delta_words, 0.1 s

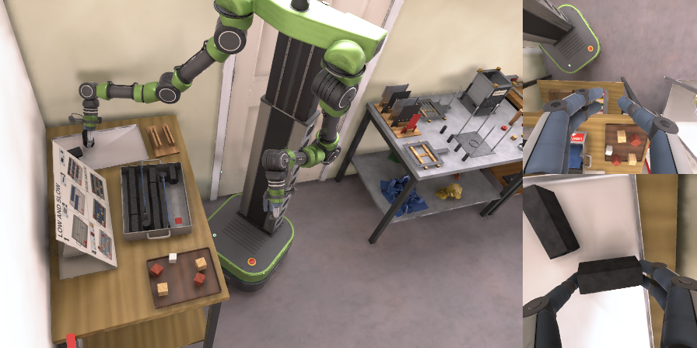R -572 1435 1340, -23 97 5, -32 -12 94, 74, tips 0 -45 145, 12 45 147, -12 45 146. L 237 1282 906, 0 100 0, 26 0 -96, 21, tips 0 20 146, 12 -18 146, -12 -19 147. Base. Camera 1484, 12 76 64, 99 -16 0

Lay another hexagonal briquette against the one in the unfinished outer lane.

R right 25 up 49 near 16 cw 1 close 15t500522497i500482498m500481498 L right 1 tipaway 0 close 1i500500500m500500500 B500500500
